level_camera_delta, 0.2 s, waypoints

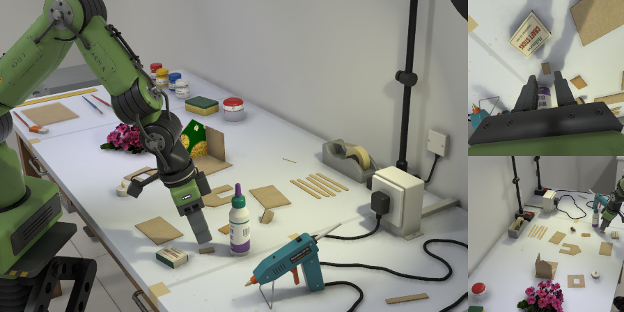R -88 638 1084, 27 96 6, -21 0 98, 32. Camera 686, -2 41 91, 100 4 0

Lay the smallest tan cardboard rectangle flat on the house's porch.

R505514503500500500493
